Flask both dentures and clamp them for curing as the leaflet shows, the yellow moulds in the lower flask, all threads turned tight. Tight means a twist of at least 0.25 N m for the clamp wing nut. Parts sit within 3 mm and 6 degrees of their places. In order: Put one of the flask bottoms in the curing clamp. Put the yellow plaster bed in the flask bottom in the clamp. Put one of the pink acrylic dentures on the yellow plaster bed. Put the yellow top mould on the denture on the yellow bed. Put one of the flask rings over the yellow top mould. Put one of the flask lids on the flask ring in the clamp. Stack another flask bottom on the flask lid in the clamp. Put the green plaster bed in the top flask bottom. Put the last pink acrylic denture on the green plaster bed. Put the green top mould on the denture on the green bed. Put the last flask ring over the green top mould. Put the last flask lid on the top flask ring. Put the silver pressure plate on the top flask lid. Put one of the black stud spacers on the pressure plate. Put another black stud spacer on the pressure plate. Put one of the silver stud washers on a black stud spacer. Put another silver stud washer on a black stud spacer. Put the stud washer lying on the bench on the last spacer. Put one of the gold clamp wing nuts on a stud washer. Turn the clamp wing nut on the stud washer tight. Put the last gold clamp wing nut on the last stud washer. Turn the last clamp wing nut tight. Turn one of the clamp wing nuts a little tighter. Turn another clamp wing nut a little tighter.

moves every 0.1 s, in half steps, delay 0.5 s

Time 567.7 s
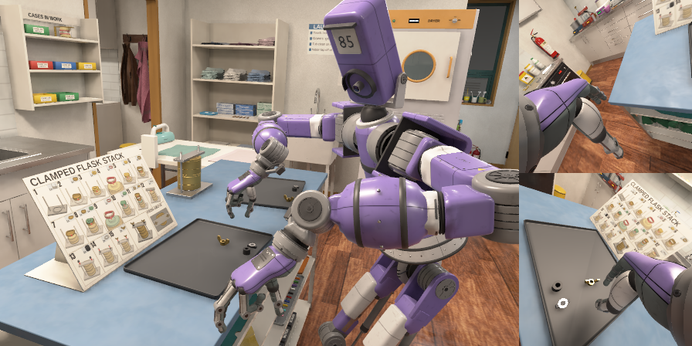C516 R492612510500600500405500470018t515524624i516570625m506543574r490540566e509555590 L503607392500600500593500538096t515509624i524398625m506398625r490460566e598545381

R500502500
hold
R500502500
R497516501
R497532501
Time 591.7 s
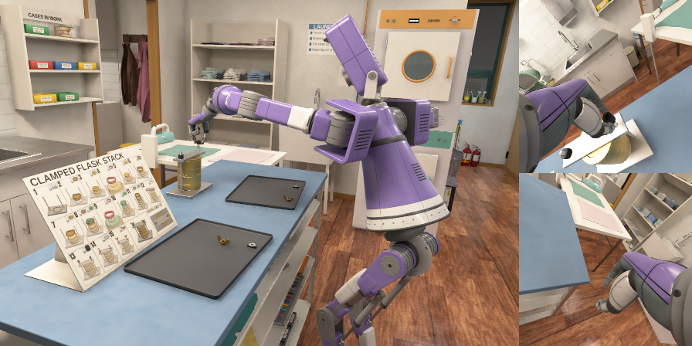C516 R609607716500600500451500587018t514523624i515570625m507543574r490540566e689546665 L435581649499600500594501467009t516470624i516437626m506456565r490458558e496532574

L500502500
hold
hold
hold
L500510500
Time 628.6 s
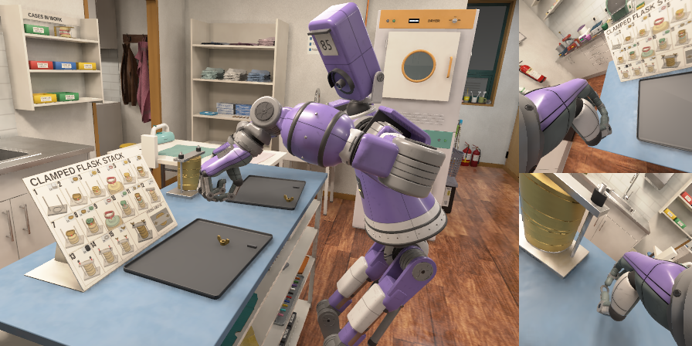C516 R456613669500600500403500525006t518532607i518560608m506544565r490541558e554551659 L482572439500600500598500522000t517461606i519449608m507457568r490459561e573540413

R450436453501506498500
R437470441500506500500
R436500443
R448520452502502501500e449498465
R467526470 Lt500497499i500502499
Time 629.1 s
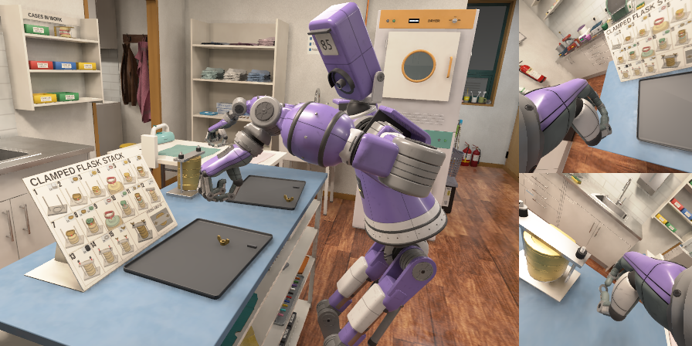C516 R450586664500600499404500529006t518532607i518560608m506544565r490541558e547545656 L482572439500600500598500522000t517461606i519449608m507457568r490459561e573540413

R487512489
hold
Lt501498499
hold
R501508503
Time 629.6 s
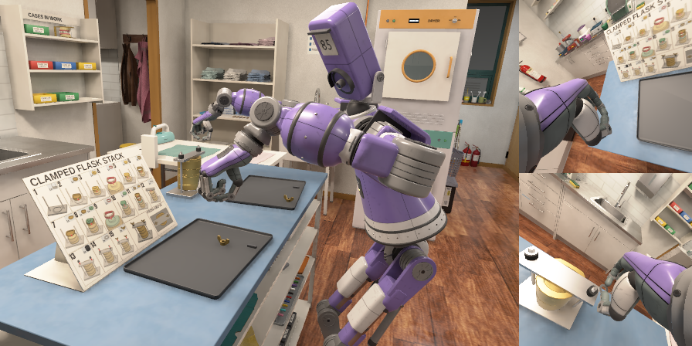C516 R435583650501600500405500532006t518532607i518560608m506544565r490541558e532544646 L482573439500600500598500522000t517461606i519449608m507457568r490459561e573540413

R502518507 Lt500499499
R503522508
R503518503
R500514500
R500516500
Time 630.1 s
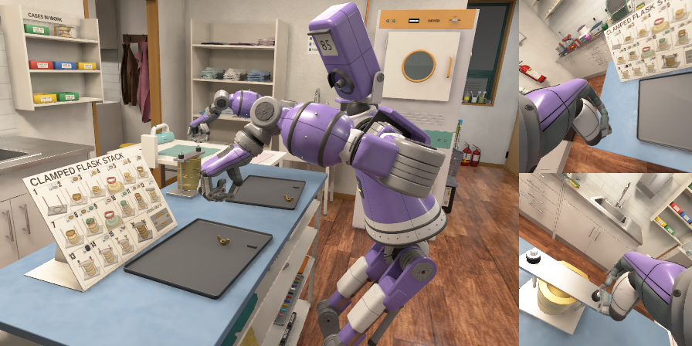C516 R435583649500600500405500532006t518532607i518560608m506544565r490541558e533544646 L482572439500600500598500522000t518460606i519449608m507457568r490459561e573540413

R500514500
hold
hold
Rt500503499i500496499m500500499r500501499
Rt500501500i500499500r500501500
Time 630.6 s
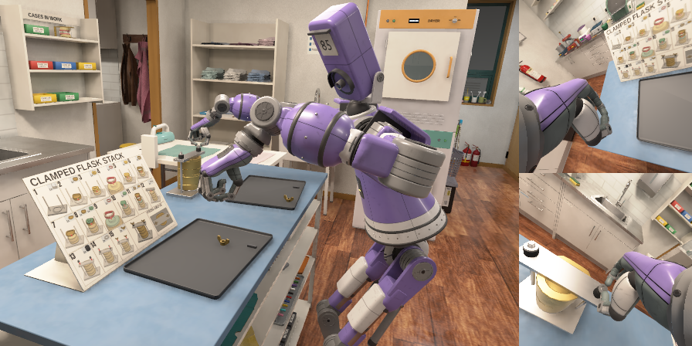C516 R435588651500600500405500532005t517532607i518560608m506544565r490541558e533546647 L482573439500600500598500522000t517461606i519449608m507457568r490459561e573540413

Rt500499500i500501500m500500501r500499500
Rt500498500i500502500m500500501r500499501
Rt500497501i500503500
Rt500497500i500503500
Rt500497499i500505500
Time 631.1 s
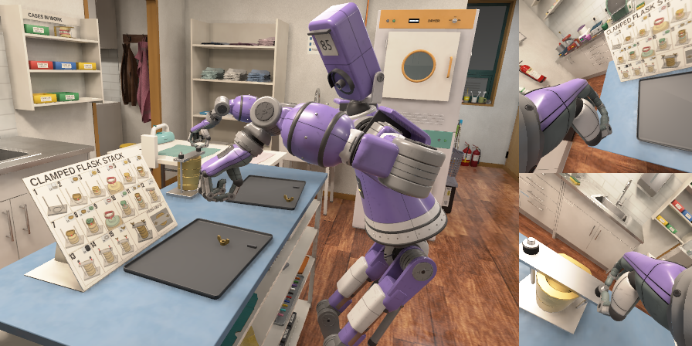C516 R435589650500600500405500532005t517532607i518560608m506544565r490542557e533546647 L482573439500600500598500522000t517461606i519449608m507457568r490459561e573540413

Rt500498499
Ri499503500m500499503r500499503
Rm500499505r500499505
Rm500500506r500499506
Rm500500505
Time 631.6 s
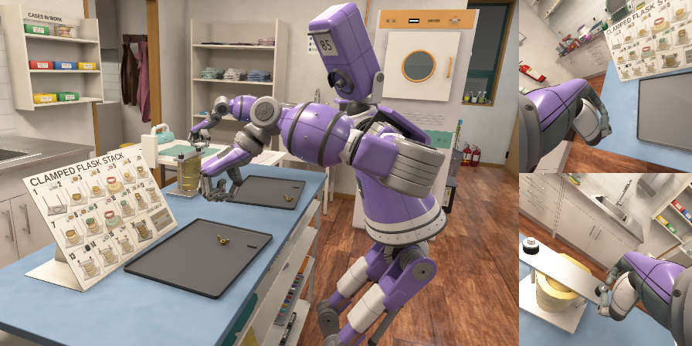C516 R435590651500600500405500532010t517529607i518563607m506544566r490541558e533547647 L482573439500600500598500522000t517461606i519449608m507457568r490459561e573540413

Rr500500503
R500498500m500500502
R500496500
R500480500m500500501
R500466500
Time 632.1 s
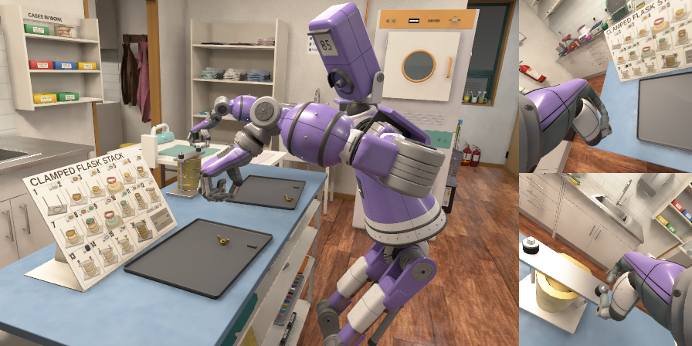C516 R435590651500600500405500532013t517527606i517566607m506544571r490540564e533547647 L482573439500600500598500522000t517461606i519449608m507457568r490459561e573540413

R500460500
R500462500
R500476500
hold
hold
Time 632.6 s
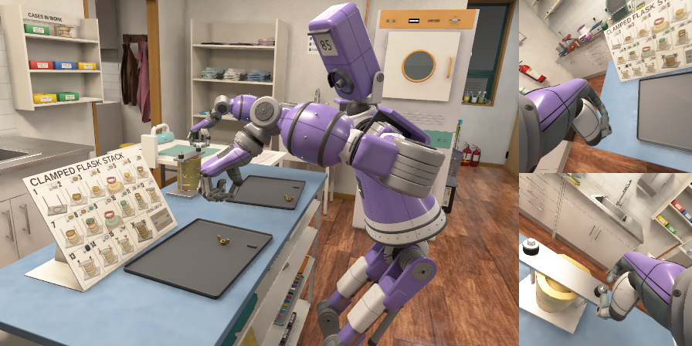C516 R435587651500600500405500532013t517527606i517567607m506543574r490540566e533545647 L482573439500600500598500522000t517461606i519449608m507457568r490459561e573540413

hold
Rt500500501i500501502
Rt500494509i498509511
Rt500483517i497523517
Rt499469516i498531514
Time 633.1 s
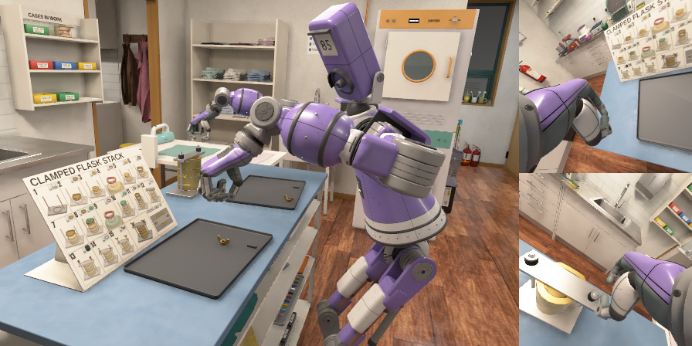C516 R435580651500600500405500532013t517527606i517567607m506543574r490540566e533543646 L482573439500600500598500522000t517461606i519449608m507457568r490459561e573540413

Rt499470508i500525505
Rt499478500 Lt500498499
Rt499490498i501506498
Rt498495499
hold
hold
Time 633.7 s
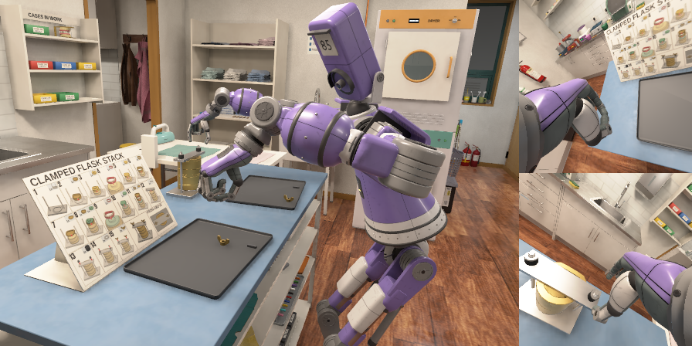C516 R435580651500600500405500532058t517498625i514600625m506543574r490540566e533543646 L482573439500600500598500522000t517461606i519449608m507457568r490459561e573540413

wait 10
R509500467500496500500t500509502i499495501
R520500433500490500500t500515502i499490501e517496513
R528500412500486500500t500515501i500490500
R530500400500484500500t500511500
R531504396498482499500t500509500i500499498
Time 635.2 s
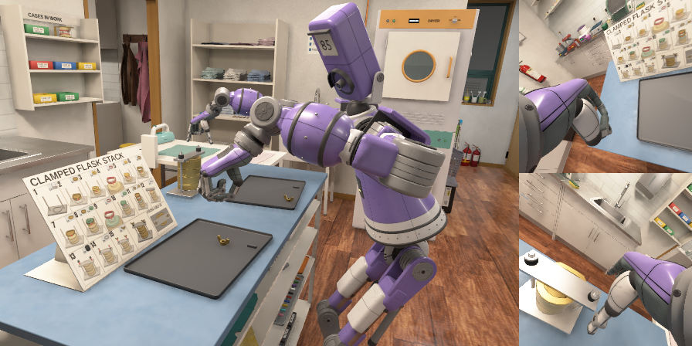C516 R435580651500600500405500532070t515488623i515602625m506543574r490540566e533543646 L482573439500600500598500522000t517461606i519449608m507457568r490459561e573540413

R530504400498482499500t500511500i500495499
R531510398499484497500t500511500i500489500e495498496
R530514400499484497500t500509500i500489500
R528518399500482500500t500509500i500489500
R529524402500482500500t500508500i500488500
